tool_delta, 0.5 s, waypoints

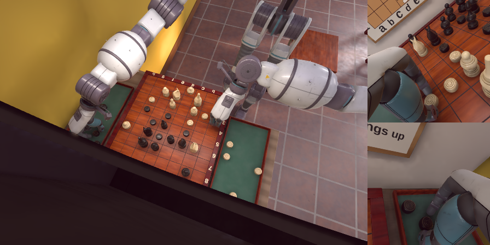R -408 727 253, -1 100 -1, -86 -1 -51, 20, tips 21 30 153, 23 86 155, 8 55 93. L 133 702 303, -1 100 0, 50 0 86, 12, tips 21 -35 154, 23 -79 155, 9 -54 86. Base. Camera 754, -1 93 38, 100 1 0

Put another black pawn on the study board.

R500500503500500500490t500506500i501491500m500500500 L500499500500500501501t500502500i500499500m500500500 B500500500
